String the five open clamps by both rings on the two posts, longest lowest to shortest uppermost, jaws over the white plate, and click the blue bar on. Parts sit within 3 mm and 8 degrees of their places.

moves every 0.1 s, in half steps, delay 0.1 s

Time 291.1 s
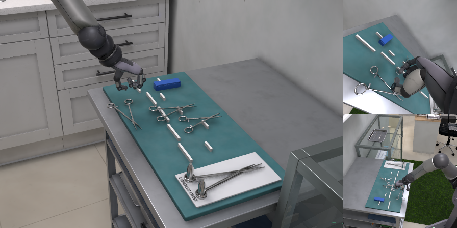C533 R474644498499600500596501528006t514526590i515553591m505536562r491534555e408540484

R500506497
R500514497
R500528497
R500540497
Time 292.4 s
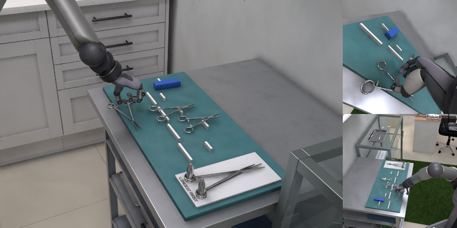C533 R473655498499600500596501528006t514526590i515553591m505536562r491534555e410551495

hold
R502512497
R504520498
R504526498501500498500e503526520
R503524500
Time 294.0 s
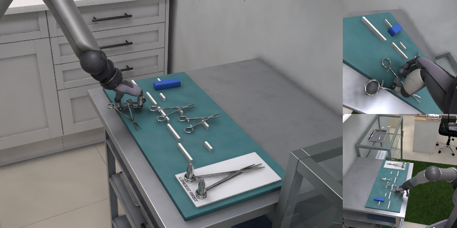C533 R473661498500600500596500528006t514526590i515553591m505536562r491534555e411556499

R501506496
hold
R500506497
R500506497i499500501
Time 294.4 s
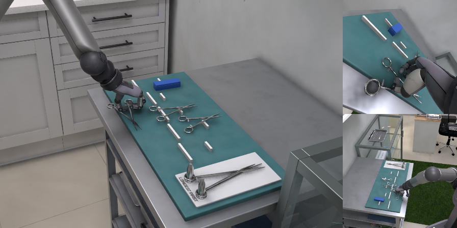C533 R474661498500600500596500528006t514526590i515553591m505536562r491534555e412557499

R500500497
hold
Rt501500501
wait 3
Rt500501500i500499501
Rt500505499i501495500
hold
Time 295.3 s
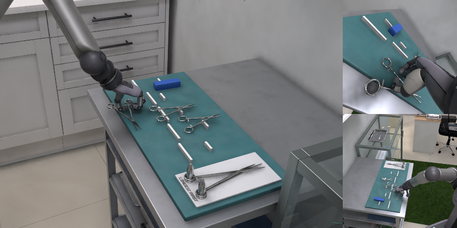C533 R473661498500600500596500528006t515526591i515553592m505536562r491534555e411557499

Ri501495500
Ri500495500
Rt499502500i500495500
Rt499502501i500496500
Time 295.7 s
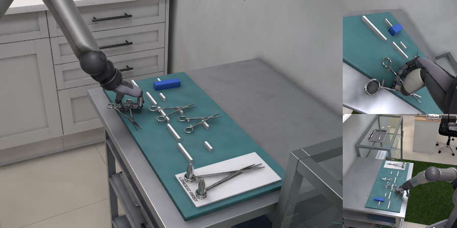C533 R473661498500600500596500528000t515531590i516546592m505536562r491534555e411557499

Rt500501500i500500501
Rt501503498i501497498m500500499
Rm500500498r500500499
Rt501504498i501495497r500500498
Rt500505498m500500498
R501502498i500494497m500500498r500500498
Rt501506497i501494497
Ri502493496m500500498r500501498
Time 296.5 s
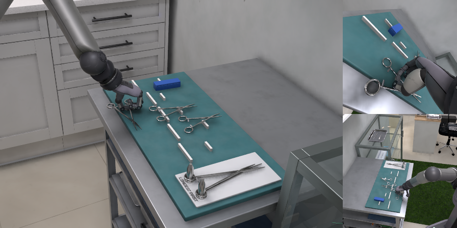C533 R473661498500600500596500528000t515531590i516544592m506536559r491534553e411557499

Rt501508496
Ri500492495
hold
Rt501509495i498492494m500501499r500500499
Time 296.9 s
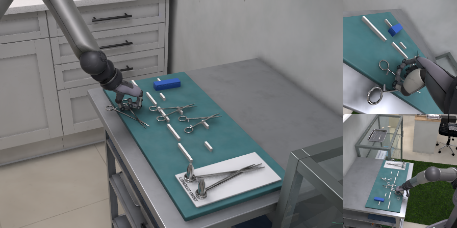C533 R473661498500600500596500528000t514532590i518543592m506536558r491535551e411557499

Rt503510495i501491494
hold
Rt504512494i502490493m500500499r500500499
hold
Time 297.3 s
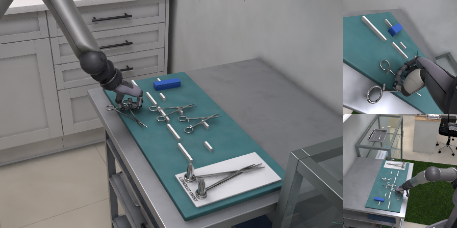C533 R473661498500600500596500528000t514532590i517543592m506537557r491535550e411557499

Rt504513493i502489492m500500498
hold
Rt504514492i503488491r500501499
R501500496
R501494496t505515491i503487490m500500499
R503478492
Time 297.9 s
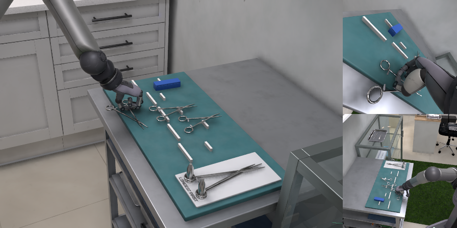C533 R473661498500600500596500528000t513532590i516544592m506537555r491536549e411557499

R505458489t505516490i503486489r500500499
R514436480
R523424467500494500500
R537428448499482502500e539426403
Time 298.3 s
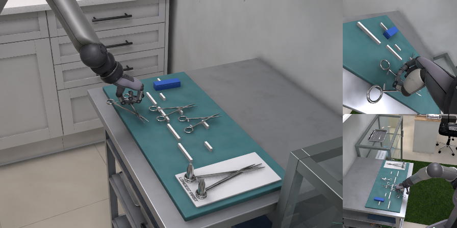C533 R475654496500600500596500528000t514532590i516544592m506537554r491536548e411551495

R545444432500466503500e567436376
R553468417500450503500e592454352
R554486406500436503500t505517490i503485489m500501499r500500499e600476333
R552496398500430503500e590496336
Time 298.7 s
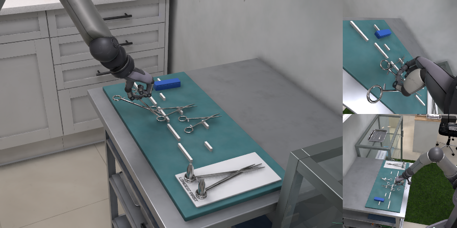C533 R482645485498600500588501548000t514532590i516544592m506537554r491536548e420540475

R548500390500426503500e574516374
R543502383500426503500e559530419
R537502374498426503500
R533502367497426505500
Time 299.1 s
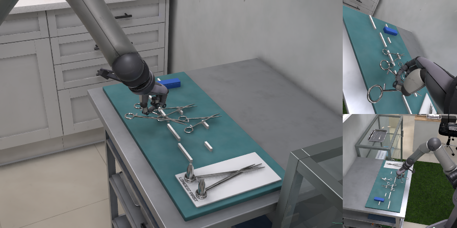C533 R491644468498600500560501580000t514532591i516544592m506538553r491536547e434541451

R533502359497424505500
R533502352497424505500
R532502347495426504500e554574440
R533500345496430502500e549582437
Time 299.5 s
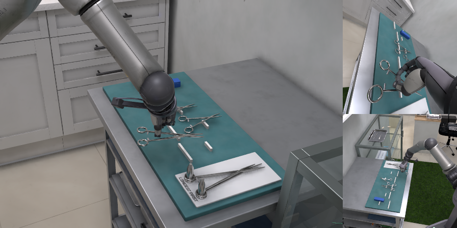C533 R496644444496600497520504598000t514532591i516544592m506538553r491536547e443550441

R531500351496436502500e542586437
R526500379496450502500e531576446
R518500415497464500500e521558463
R512500452
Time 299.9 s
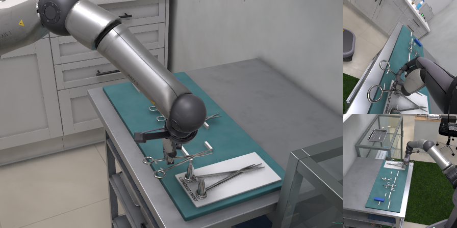C533 R501644421497600494485505599000t514532591i516544592m506538553r491536547e451564429

hold
R503500492500498500500
hold
hold
hold
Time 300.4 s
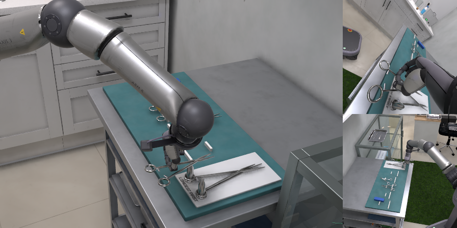C533 R502644417497600493479506598000t514532591i516544592m506538553r491536547e452569426

B504497500
B515490500
B528482500
R510508500 B538476500
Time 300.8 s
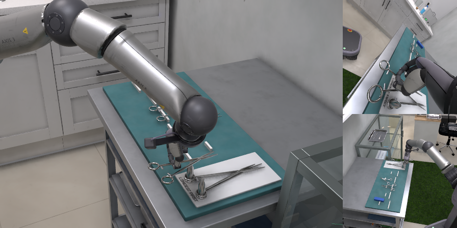C533 R506643419498600493479506598000t514532591i516544592m506538553r491536547e455569427

B540474500
B534478500
B522486500
Rt506517489i504485488
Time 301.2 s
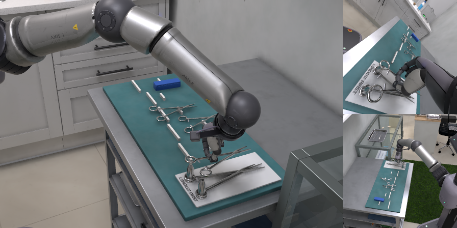C533 R525644427496600493479506598000t514532591i516544593m506538553r491536547e473569434

hold
hold
hold
hold
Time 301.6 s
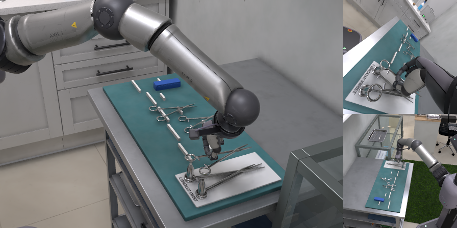C533 R524643426497600494479506598000t514532591i516544593m506538553r491536547e474569435

hold
hold
hold
hold
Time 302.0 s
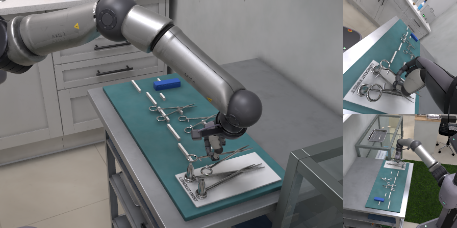C533 R525644427497600493479506598000t514532591i516544593m506538553r491536547e475569435

hold
R501506496503504500500
R499510494507508500500
R499518494510514500500
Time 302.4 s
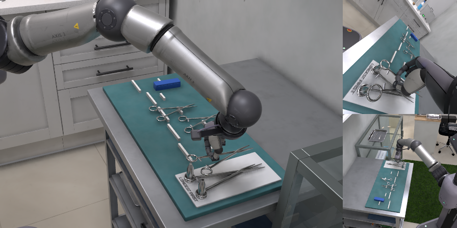C533 R525644427497600494480505598000t514532591i516544593m506538553r491536547e475569435

R500524493513516499500
R502532494511512498500
R502540494508508499500
R502546497508504496500
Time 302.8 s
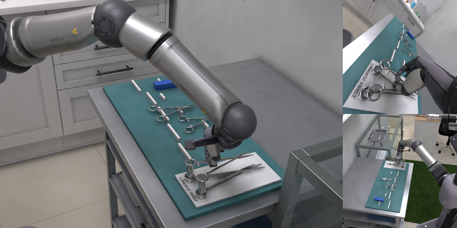C533 R524648426497600501488499599000t514532591i516544593m506538553r491536547e474571432

R501548496508502496500
R501540496508500496500
R501528496t505513492i503488491
R501516498t502505498i501496498
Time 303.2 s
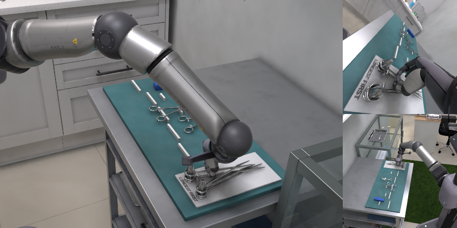C533 R525655426499600505489495599000t514532591i516544593m506538553r491536547e475576429

R501508498t500499500i500501500
Rt499498500i499502500
Rt499496500i499504500
Rt500493500i499509500m500500502r500499502
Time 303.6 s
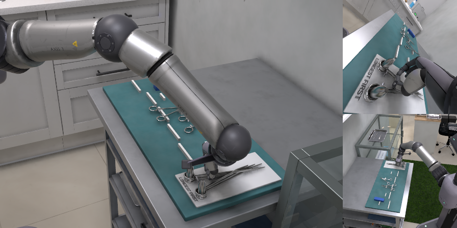C533 R524656427500600505489495599000t514531591i516545592m506538553r491536547e475577428

Rt500496500m500499505r500499504
Rm500498506r500500505
Rm500499506r500499505
Ri500500499m500500504r500499504
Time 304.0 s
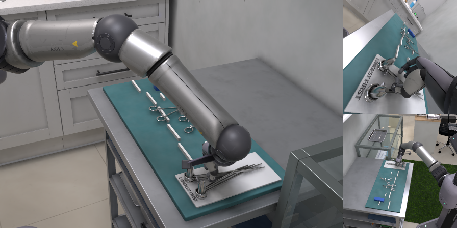C533 R524656426500600505489495599006t514526591i515553592m506537557r491535550e475577428

Rm500500503r500499503
Rt501500500
Rr500500501
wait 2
R502498497
R502490497
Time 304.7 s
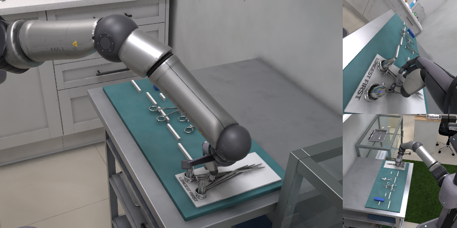C533 R524656426500600505489495599006t515526591i515553592m506536562r491534555e475577428

R500472500501500498500
R497456508
R490454532499502494500
R481460558497504490500
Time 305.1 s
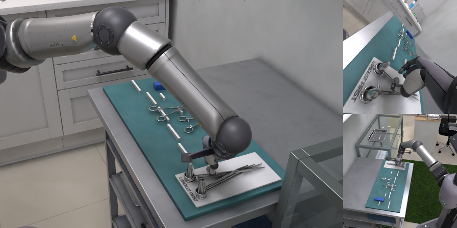C533 R524652427500600506489494599006t515526591i515553592m506536562r491534555e474573429

R471478590493504485500e472402571
R462492610491506481500e466404579
R457504621489506480500
R454508624489506480500
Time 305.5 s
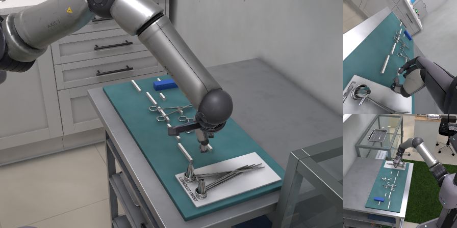C533 R520647443510600501492499600006t515526591i515553592m506536562r491534555e470559438

R453510626489506480500
R453510626491508479500e457444551
R453512626489508480500
R453512623488508479500
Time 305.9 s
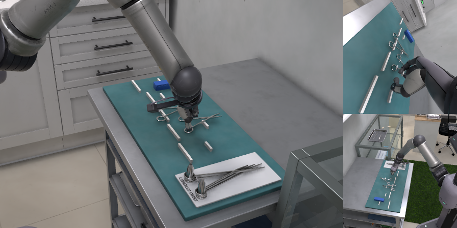C533 R513648465522597494496506600006t515526591i515553592m506536562r491534555e463547447

R454512622488506479500
R454512617489506480500
R456516601490504486500
R462518586491504489500e546580386
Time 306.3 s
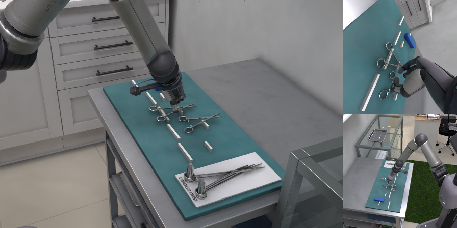C533 R506650486533593487502514599006t515526591i515553592m506536562r491534555e459543448

R474516562e548582414
R488512541497502493500e539564459
R497508522e525534493
Re515518503
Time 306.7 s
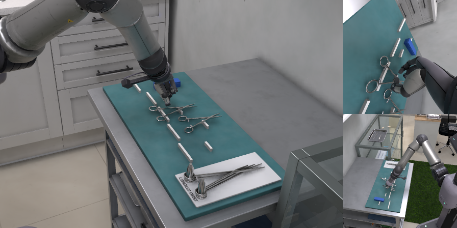C533 R502653496536591483504517598006t515526591i515553592m506536562r491534555e465554432

hold
hold
hold
hold
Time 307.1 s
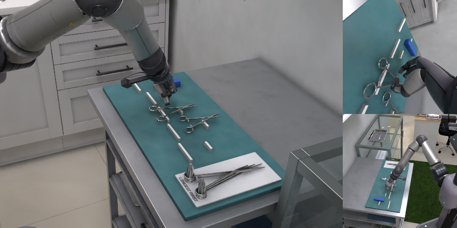C533 R501653497537591483504517598006t515526591i515553592m506536562r491534555e466556432

hold
hold
R499500494
R497500493
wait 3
R502510497e511510512
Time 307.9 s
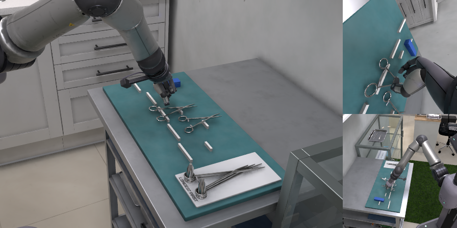C533 R501653497537591483504517598006t515526591i515553592m506536562r491534555e466556431

R504518498501502498500e516518511
R504522498e519522511
R501522498
R500520497
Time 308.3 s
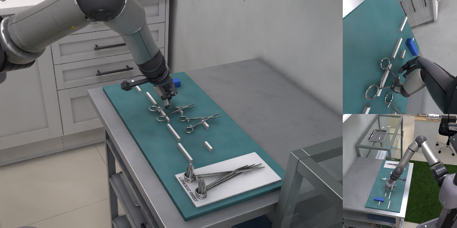C533 R502656497537591482505517598006t515526591i515553592m506536562r491534555e467558431

R501518496e511512515
R501512496e508504520
R501508496e507498522
Re506498519
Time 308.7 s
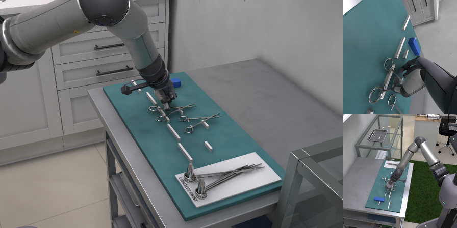C533 R502659498537591483505517598006t515526591i515553592m506536562r491534555e469560431

hold
hold
Rt500504499i501496500
Ri501495500
Rt500504500
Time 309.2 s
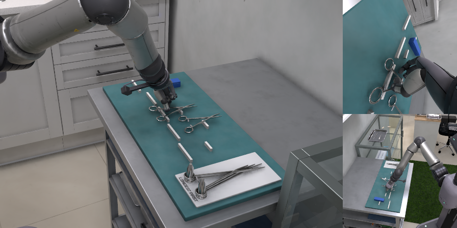C533 R502659498537591483505517598005t515527591i515552592m506536562r491534555e469560432

Ri500495500
Rt500502500i500495500
Rt500501500i501495500
Rt500500499i500499499
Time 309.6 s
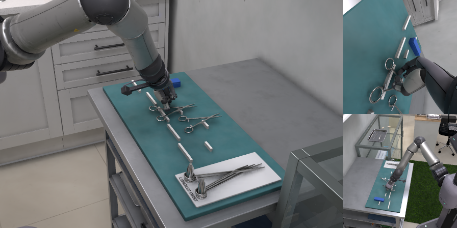C533 R502659497537591483505517598000t515530591i516546592m506536562r491534555e469560432

Rt501506496i501494495m500500499r500500499
Rt502513492i502489491m500500497r500500497
Rt502515491i503487491
Rm500500497
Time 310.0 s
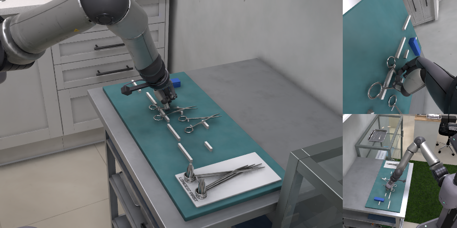C533 R502659498537591483505517598000t515531590i516544591m506536561r491534555e469560432

Rt502516491i503486491m500500497r500500498
Rr500500498
Rm500500497r500500498
hold
